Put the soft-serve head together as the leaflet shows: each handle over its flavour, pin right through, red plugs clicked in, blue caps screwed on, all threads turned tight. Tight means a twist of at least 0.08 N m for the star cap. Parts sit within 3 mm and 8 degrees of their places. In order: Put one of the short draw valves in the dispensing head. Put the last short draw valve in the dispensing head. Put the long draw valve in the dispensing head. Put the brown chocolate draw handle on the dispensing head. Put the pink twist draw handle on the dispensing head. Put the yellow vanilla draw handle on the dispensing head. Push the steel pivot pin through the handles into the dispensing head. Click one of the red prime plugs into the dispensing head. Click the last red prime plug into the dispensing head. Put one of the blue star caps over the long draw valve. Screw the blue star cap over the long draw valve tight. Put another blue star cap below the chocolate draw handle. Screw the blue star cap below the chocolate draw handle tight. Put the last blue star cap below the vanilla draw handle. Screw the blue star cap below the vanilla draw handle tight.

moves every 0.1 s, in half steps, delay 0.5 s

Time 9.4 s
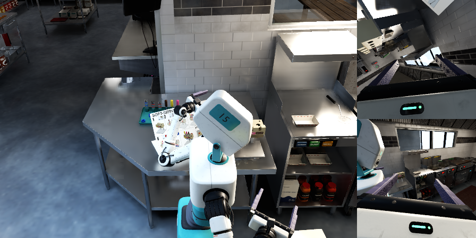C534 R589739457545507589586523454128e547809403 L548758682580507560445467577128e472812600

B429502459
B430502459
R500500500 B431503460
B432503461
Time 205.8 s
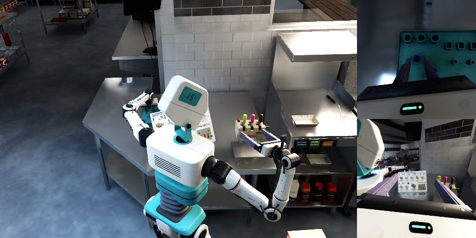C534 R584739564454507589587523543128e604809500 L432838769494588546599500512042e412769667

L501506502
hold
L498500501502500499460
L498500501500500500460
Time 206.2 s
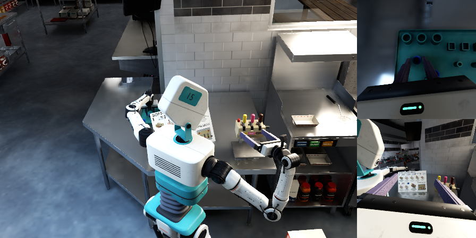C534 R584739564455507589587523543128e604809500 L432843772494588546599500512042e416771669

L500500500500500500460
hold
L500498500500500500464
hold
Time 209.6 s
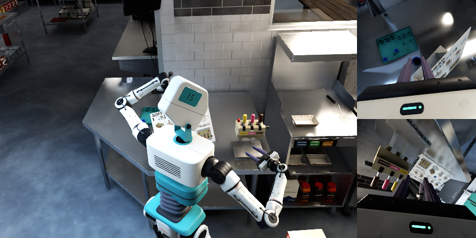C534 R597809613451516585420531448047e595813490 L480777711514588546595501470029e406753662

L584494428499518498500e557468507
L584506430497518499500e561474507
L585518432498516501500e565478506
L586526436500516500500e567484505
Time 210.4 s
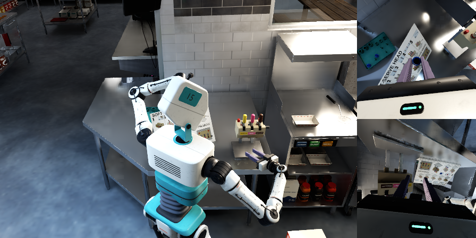C534 R599818619450517585414500449047e598815496 L512766681524588540585500448029e428737666

L584548447499514498500e576506494
L584548447499514498500
L584546447500516500500
L584546447500516500500
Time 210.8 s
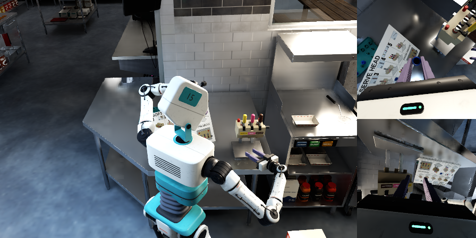C534 R599818619450517585414500449047e598814496 L534775666529588537578501437029e444735667

L586546447499514498500
L584548447501514497500e573516474
L584548447501516497500e572518468
L584546447499516498500e569526467
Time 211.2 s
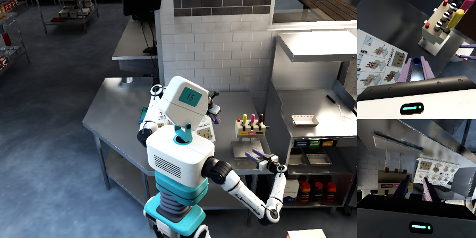C534 R599818619450517585414500449047e598814496 L553786654533588533570500429029e462736666

L582546448499514498500e568530463
L579544451499514498500e565530460
L565546462501512497500e551526464
L546546474501508497500
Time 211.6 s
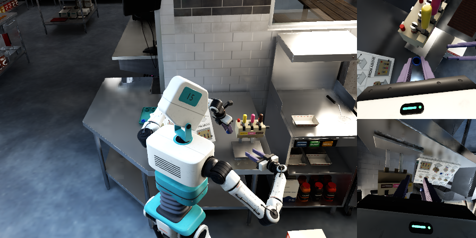C534 R599818619450517585414500449047e598814496 L572796643536588529562501421029e480739661

L523544486499504498500
L508538498
L500524500
hold
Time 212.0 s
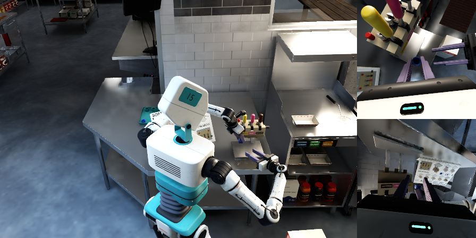C534 R599818619450517585414500449047e598814496 L590807631539589525553500415029e496746653

hold
hold
Re506488494
Re519466487
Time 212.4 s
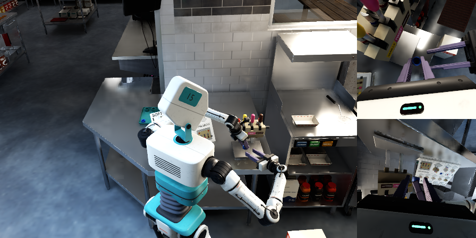C534 R599818619450517585414500449047e598814496 L594816629541588524551500414029e501751650

Re526452483
Re527450485
Re526450489
Re523452493
Re520456496
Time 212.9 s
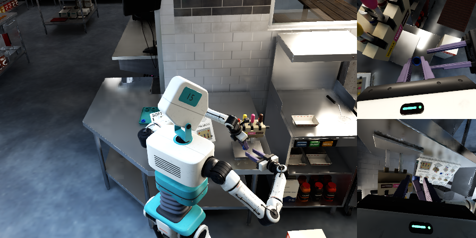C534 R599818619450517585414500449047e598813495 L594816629541588524551500414029e501751650

Re516462497
hold
hold
hold
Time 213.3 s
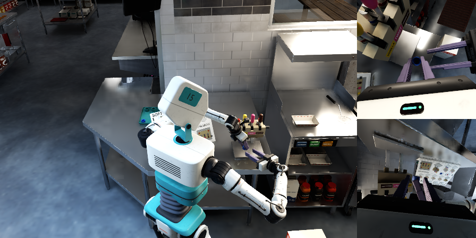C534 R599818619450517585414500449047e604803492 L594816629541588524551500414029e501751650

R492500513
R486502528
R480504536
R478506537
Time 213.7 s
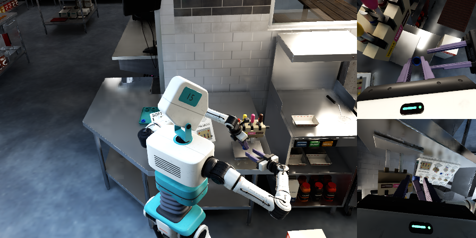C534 R599818619450517585414500450047e608795492 L594816629541588524551500414029e501751650

R481504532
R485502526
R492502515
hold
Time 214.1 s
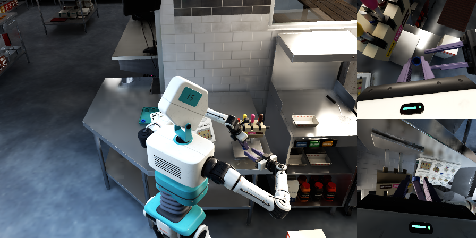C534 R597818622450517585414500449047e608797494 L594816629541588524551500414029e501751650

R500500500
R500500500500500500460
R500500500500500500460
R500500500500500500460
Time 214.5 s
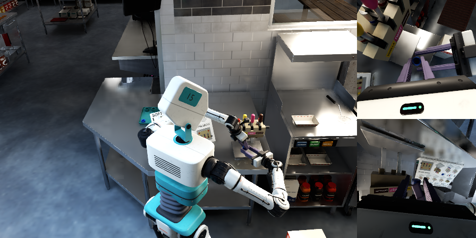C534 R593819629450517585414500449047e608801499 L594816629541588524551500414029e501751650

hold
R500500500500500500466
hold
hold
hold
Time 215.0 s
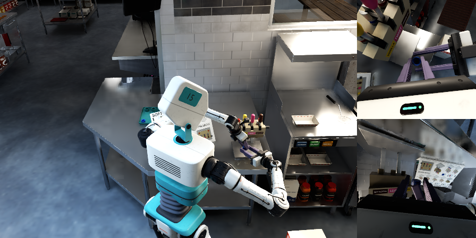C534 R593819630450517585414500449045e608801500 L594816629541588524551500414029e501751650

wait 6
L500500500500500500511
hold
hold
hold
hold
hold
L495490497
L487474494
R504504507500504500500 L480458492
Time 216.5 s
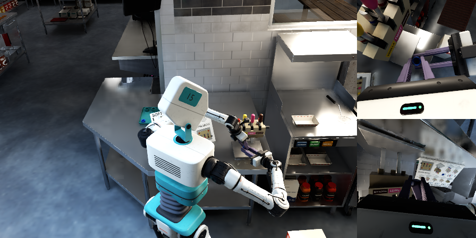C534 R593819630450517585414500449030e608801500 L594816629541588524551500414029e501751650

R513512521500508500500 L473444490
R526518540500512500500 L468440498
R535526556500516500500 L464444518501498502500e468468517
R538530563500518500500 L457448543499494503500e456470525
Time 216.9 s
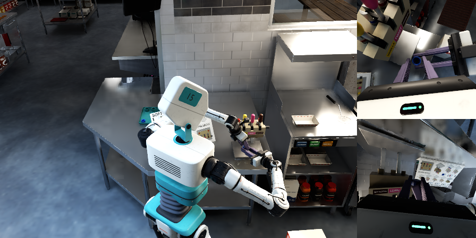C534 R593819630450517585414500449030e608801500 L594816629541588524551500414040e501751650

R535526562499518498500 L452450564498492501500e444476535
R528518558499516498500 L447450574500492500500e437482538
R519512553500514500500 L445450577499492503500e437484533
R514506548500512500500 L446452579499492503500e438486529
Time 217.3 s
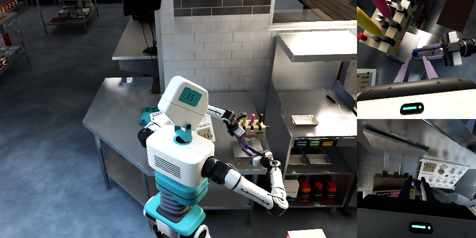C534 R596821635455517587411500454030e608803503 L588804627541588524551500414040e497745652

R511502547500510500500 L448450578501492502500
R508500544498508501500 L445450577501492502500
R506500538498506501500 L447450576499492503500
R505500528499504498500 L447450576498490501500
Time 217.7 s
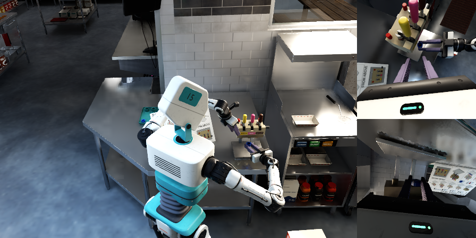C534 R603827649466517592406500465030e608808514 L577792639540588526555499416040e485740659

L446450579500490500500e448488509
L446452579501492502500e451486505
L445452577501492502500
L443454578501490502500
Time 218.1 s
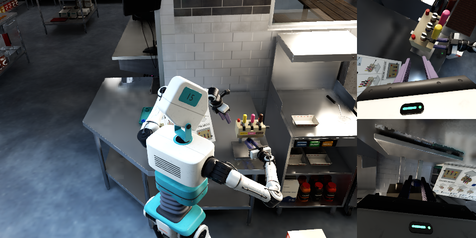C534 R605828658472517594404500471030e608810522 L567782654538589527559500419040e471737664

L442460580500490500500
L438468579500490500500
L431480579501490502500
L429494578501490502500e453506503
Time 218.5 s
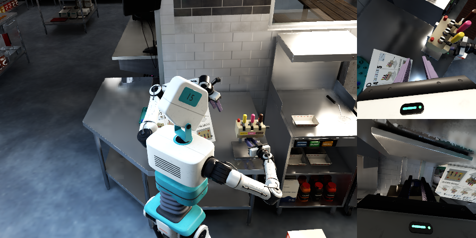C534 R606828663474518595403501474030e608809525 L553770674535589529565499424040e459735667

L426508575499490503500e449510504
L424520571499490503500
L423532565500490500500
L425546560500490500500
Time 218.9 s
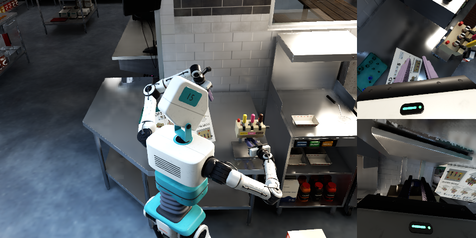C534 R606828663474518595404501474030e608809525 L539761691533589531570499429040e450735668

L427554553501490502500
L428560549501490502500
L430564544500492500500e441534494
L430568542498492501500e444532491
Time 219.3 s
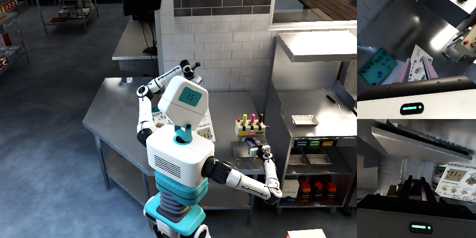C534 R606827663474518595403501474030e608809525 L522762707529590532575499434040e439738669

L430568542499492503500e450532489
L430570544501492502500
L430568544500490500500
L430568542498490501500
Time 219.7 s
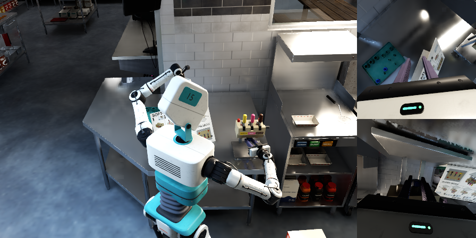C534 R606828663474518595404500474030e608809525 L505774719527590534580499440040e426747669

L430568542498492501500
L430568542501492502500
L430568542501492502500
L431568541500492500500
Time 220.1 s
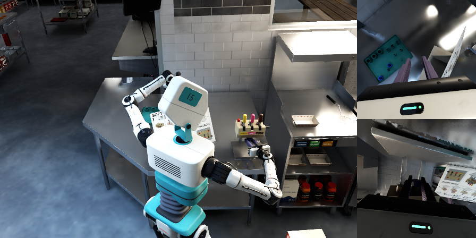C534 R606828663474518595403501474030e608809525 L490789729524590535583500444040e414755667

L432568543500492500500
L430568544500492500500
L430568542501490502500
L435564538501492502500
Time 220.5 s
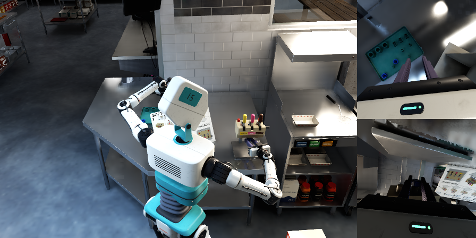C534 R606828663474518595404501474030e608809525 L474805738521591536587500450040e406761664

L446558535500494500500e505506503
L465552528500494500500e511504507
L486542521e512508511
L498528513e511508509
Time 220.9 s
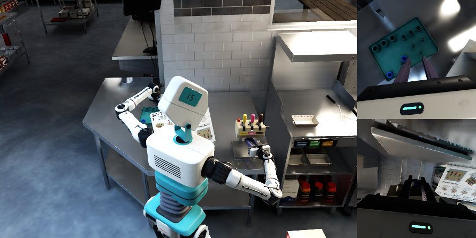C534 R606828663474518595403501474030e608809525 L458820747519591536590499455040e403766661

L502512506e506502504
hold
hold
hold
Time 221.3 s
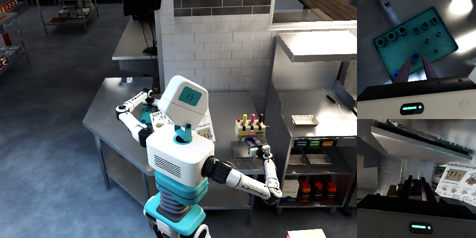C534 R605827663474518595404501474030e608809525 L446833755517591537592499460040e403768662

R501498502501506502500
R501494502501514502500
R500494500500520500500
R501492502500524500500
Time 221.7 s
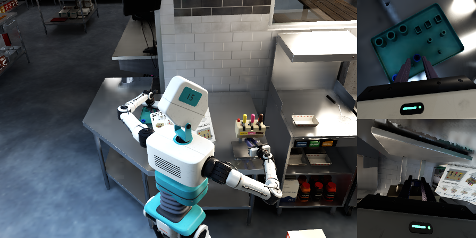C534 R606828663474518595403501474030e608809525 L446837757516591537592500461040e405768663

R497492503500526500500
R500494500500526500500e533422519
R501492497502524499500
R502492499502526499500
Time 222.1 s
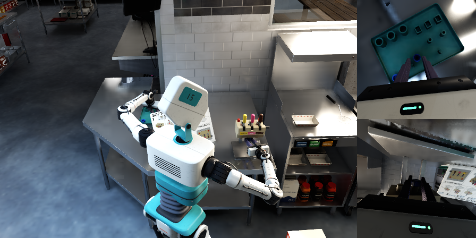C534 R606827663481517597402500481030e609808524 L446837757516591537592500461040e405768663

R503494501500534500500
R502500499498542501500e499492549
R502498499497542499500
R502496499499536498500
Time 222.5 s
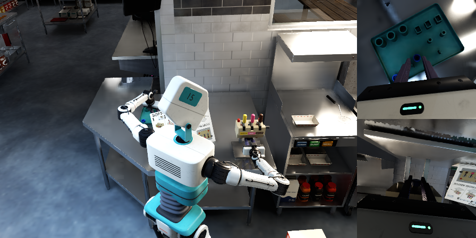C534 R606826663499517598400499499030e616794525 L446837757516591537592500461040e405769663

R502496499500526500500
R500494500500516500500
hold
hold
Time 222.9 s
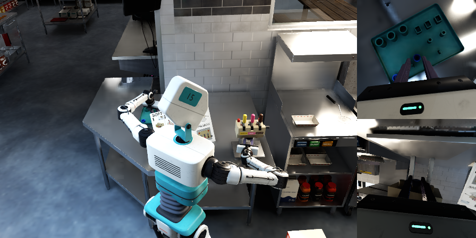C534 R607825663528517594404499529030e616790532 L446837757516591537592500461040e405768663

R498494501502494499500
R498494501502484499500
R496494501502468499500e515476455
R496492501502456499500
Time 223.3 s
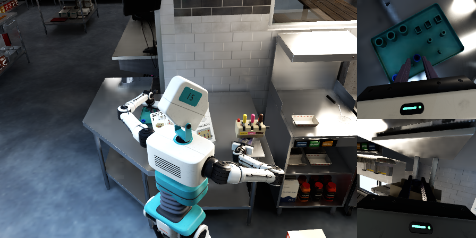C534 R607824663543518588410500544030e614793540 L446837757516591537592500461040e405768663

R494492502502454499500
R494490502504454501500
R494492502503462501500
R494492502502472499500
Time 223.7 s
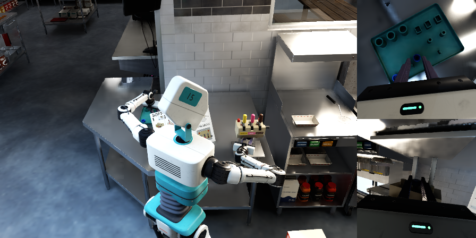C534 R607824663538518591408500539030e615792538 L446837757516591537592500461040e405768663

R496494501502476499500
R498496501500476500500
R498496501502480499500
R498498501502486499500
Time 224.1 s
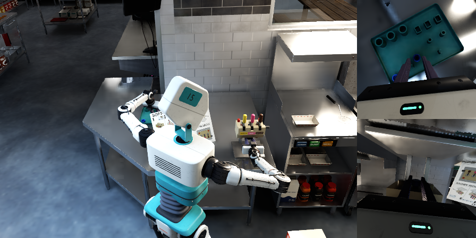C534 R606824663499518598400500499030e617790526 L446837757516591537592500461040e405769663

R498504501
R500508500503498501500
hold
hold
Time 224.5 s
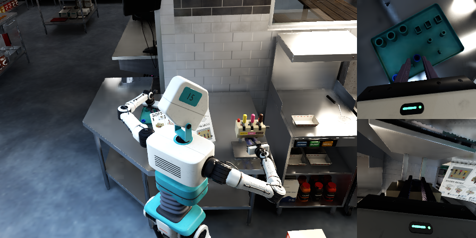C534 R606824663479518596402500479030e611804523 L446837757516591537592500461040e405769663

R500504500
R500502500498500501510
R500500500498500501506
hold
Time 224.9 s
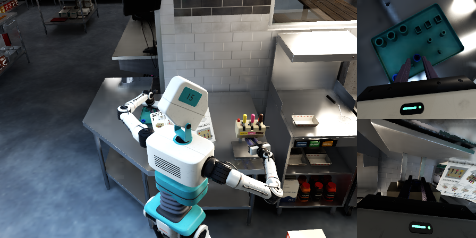C534 R606824663474517595403500474030e609808525 L446837757516591537592500461040e405768663

hold
hold
hold
R500500500500502500500
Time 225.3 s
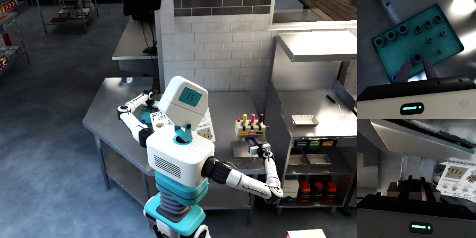C534 R606824663474517595404500474030e609808525 L446837757516591537592500461040e405769663

R500500500499512498500
R501500502499522498500
R501498502500526500500
R499498503501524502500
R500498500503524501500e528428516
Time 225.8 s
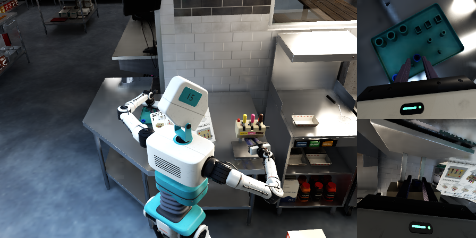C534 R606824663474517595403499474036e610807525 L446837757516591537592500461040e405769663

R504500499500526500500
R506502498497528499500e509468522
R504502501500540500500
R502506499498552501500
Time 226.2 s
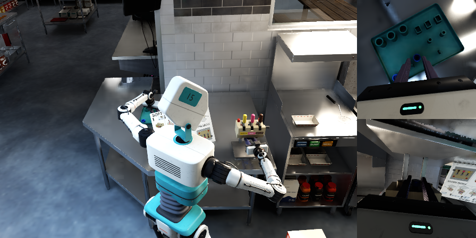C534 R606824663488518598401500488036e613800523 L446837757516591537592500461040e405769663

R503502497497544499500
R501502497497530499489
R502502499500516500500
R500500500
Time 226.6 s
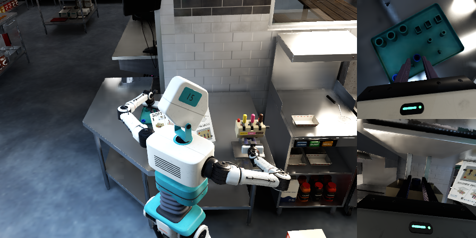C534 R606823663508516598400500508036e617788528 L446837757516591537592500461040e405769663

hold
hold
hold
hold
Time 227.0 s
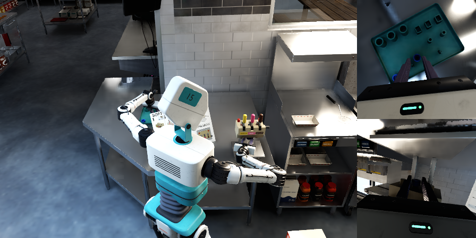C534 R607824663538518591408500538036e615791538 L446837757516591537592500461040e405769663

R498498501500492500492
R499498503500482500500
R497498503502470499500
R497496503502460499500
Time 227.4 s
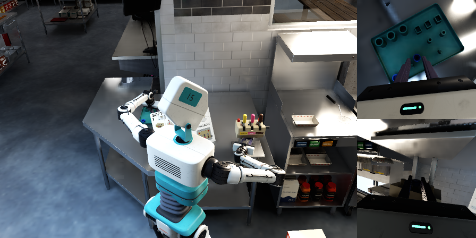C534 R607824662539517590408500540030e615792539 L446837757516591537592500461040e405769663

R495496504502454499500
R493494504502454499500
R493496504500464500500
R495498504500474500500
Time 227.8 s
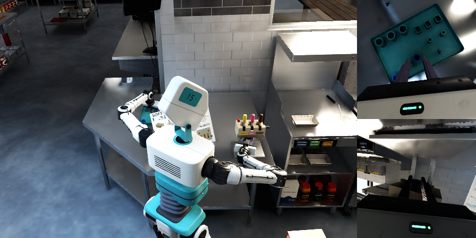C534 R607824663533518593406500534030e616791536 L446837757516591537592500461040e405769663

R497498503500478500500
R499500503500480500500
R499500503500482500510
R499498503502488499505
